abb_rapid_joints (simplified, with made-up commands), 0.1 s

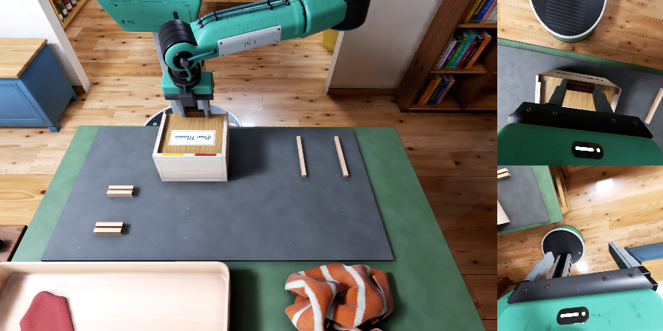R joints 122 65 -86 122 -60 110 -117, 404 -305 360, 0 0 -100, 0 -100 0, 110. L joints 94 43 -97 113 102 -89 -108, 481 166 119, -20 0 -98, -3 100 0, 49. Torso joints 535. Camera 1045 309 624, -61 0 -79, -2 100 1
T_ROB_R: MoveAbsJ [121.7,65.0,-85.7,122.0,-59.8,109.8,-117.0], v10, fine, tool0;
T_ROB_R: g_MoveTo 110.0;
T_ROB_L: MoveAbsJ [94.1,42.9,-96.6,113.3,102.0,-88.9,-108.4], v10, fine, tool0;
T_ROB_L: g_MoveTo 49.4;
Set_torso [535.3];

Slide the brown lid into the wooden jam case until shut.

T_ROB_L: MoveAbsJ [94.1,43.0,-96.6,113.2,102.1,-89.1,-108.6], v10, fine, tool0;
T_ROB_L: g_MoveTo 61.3;
